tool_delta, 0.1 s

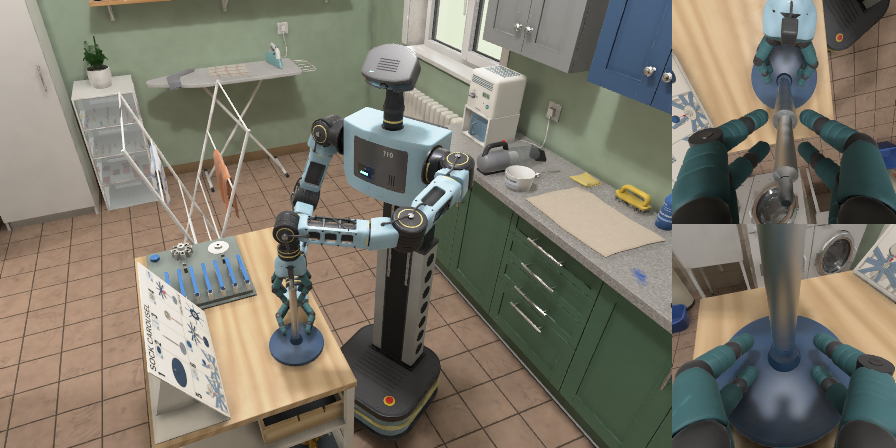R -130 1111 1031, 5 50 -87, -100 0 -6, 55, tips 19 -36 131, 19 36 131, -19 36 131, -19 -36 131. L -127 923 993, 0 100 0, 99 0 13, 29, tips 19 22 131, 19 -23 131, -19 -23 131, -19 23 131. Base. Camera 1155, 0 57 82, 100 1 0

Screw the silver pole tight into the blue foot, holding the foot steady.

R496500502500499501501t500500500i500501500m500503501r500499500 L503510501500500426501t500500500i500499500m500500500r500499500 B500500500
